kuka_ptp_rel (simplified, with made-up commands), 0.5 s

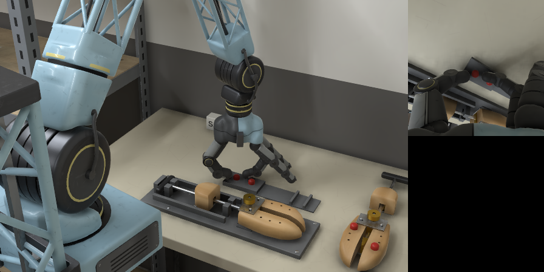R joints -10 32 -11 127 15 21 36, 564 4 18, 0 0 -100, 64 -77 0, 23, tips 0 -24 158, 30 122 160, 0 22 160, -30 125 156. Torso joints 471. Camera -390 -672 795, 67 55 -49, 63 -78 -1

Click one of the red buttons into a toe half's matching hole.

GRIP(8.1)
SET_thumb({thumb_x 0.0, thumb_y 3.5, thumb_z 0.1})
SET_middle({middle_x 0.0, middle_y -6.6, middle_z 0.0})
